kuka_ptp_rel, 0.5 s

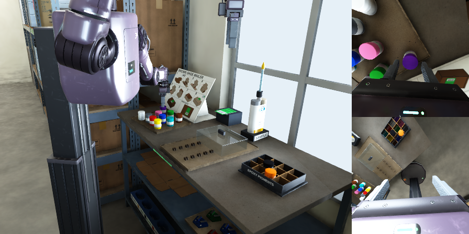R joints 164 -4 -137 89 -30 75 -166, 442 28 541, 0 0 -100, 0 -100 0, 110. L joints 4 45 84 41 8 -85 91, 103 811 78, 0 0 -100, -9 100 0, 56. Torso joints 814. Base. Camera 368 -845 608, -10 93 -35, 99 11 1

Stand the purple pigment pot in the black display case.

R: PTP_REL {A1 0.04, A2 0.05, A3 0.01, A4 0.06, A5 0.00, A6 -0.02, A7 0.00}
L: PTP_REL {A1 0.33, A2 0.89, A3 0.32, A4 -4.19, A5 -0.21, A6 3.14, A7 -0.03}
L: GRIP(33.7)
